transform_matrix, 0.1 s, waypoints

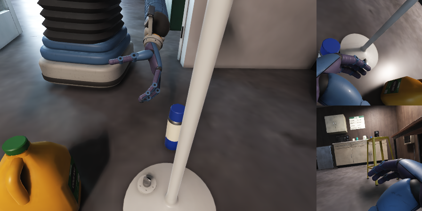R 826 -84 321, 43 78 -46, 88 -24 41, 116, tips 15 -27 139, 23 111 142, 6 111 142, -11 111 137. L 582 346 260, 68 -66 -33, -44 -72 53, 116, tips 15 27 139, 23 -111 142, 6 -111 142, -11 -112 137. Camera 1003 450 490, -80 -2 -60, -7 100 7
right matrix: -0.210 0.878 0.429 0.826 0.577 -0.243 0.780 -0.084 0.790 0.411 -0.455 0.321; gripper: 0.116; thumb: 0.015 -0.027 0.139; index: 0.023 0.111 0.142; middle: 0.006 0.111 0.142; ring: -0.011 0.111 0.137
left matrix: 0.586 -0.443 0.678 0.582 0.218 -0.720 -0.658 0.346 0.780 0.534 -0.326 0.260; gripper: 0.116; thumb: 0.015 0.027 0.139; index: 0.023 -0.111 0.142; middle: 0.006 -0.111 0.142; ring: -0.011 -0.112 0.137

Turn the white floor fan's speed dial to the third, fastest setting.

right matrix: -0.211 0.878 0.430 0.825 0.576 -0.244 0.780 -0.084 0.790 0.412 -0.455 0.321
left matrix: 0.738 -0.286 0.611 0.626 0.296 -0.677 -0.674 0.353 0.607 0.678 -0.415 0.261; ring: -0.011 -0.111 0.137
